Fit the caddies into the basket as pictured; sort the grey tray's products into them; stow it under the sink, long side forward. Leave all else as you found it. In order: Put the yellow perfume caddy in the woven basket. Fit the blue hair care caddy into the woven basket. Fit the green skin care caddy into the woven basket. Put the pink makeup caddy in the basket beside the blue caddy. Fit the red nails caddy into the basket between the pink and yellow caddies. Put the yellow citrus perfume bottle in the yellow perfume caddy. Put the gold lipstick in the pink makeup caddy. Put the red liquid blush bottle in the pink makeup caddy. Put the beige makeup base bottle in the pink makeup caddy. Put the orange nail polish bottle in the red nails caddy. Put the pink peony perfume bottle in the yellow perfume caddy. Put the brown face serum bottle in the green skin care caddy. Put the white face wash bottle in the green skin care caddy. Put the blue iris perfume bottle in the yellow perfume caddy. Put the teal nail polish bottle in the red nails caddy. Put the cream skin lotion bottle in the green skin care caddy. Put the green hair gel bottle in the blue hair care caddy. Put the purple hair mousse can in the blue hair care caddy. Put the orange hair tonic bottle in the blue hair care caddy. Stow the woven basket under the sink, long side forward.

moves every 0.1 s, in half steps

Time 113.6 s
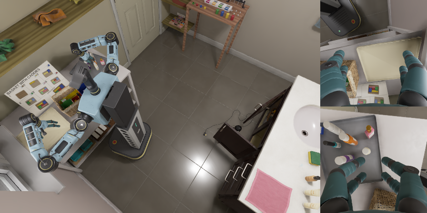C564 R329809523514596526587500451032t519476631i519524631m481524631r481476631e396753524 L288796349497600504424500435112t519566631i519434631m481434631r481566631e329759283

R550526613507480497500
R542554596507482497500
R533576577507484497500
R522582549506488499500
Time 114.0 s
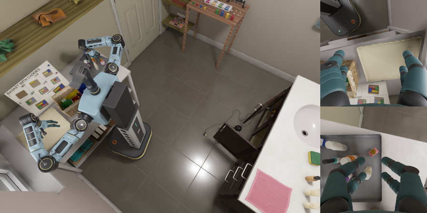C564 R336817541513595530592500462032t519476631i519524631m481524631r481476631e405759524 L288796349497600504424500435112t519566631i519434631m481434631r481566631e329759283

R515572526504492500500
R508546510
hold
R501504498500498500500
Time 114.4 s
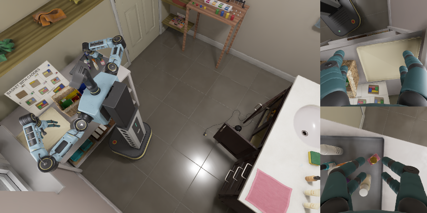C564 R338826545512594532594500465032t519476631i519524631m481524631r481476631e407761524 L288796349497600504424500435112t519566631i519434631m481434631r481566631e329759283

R501500498
hold
R501502498
R502518497
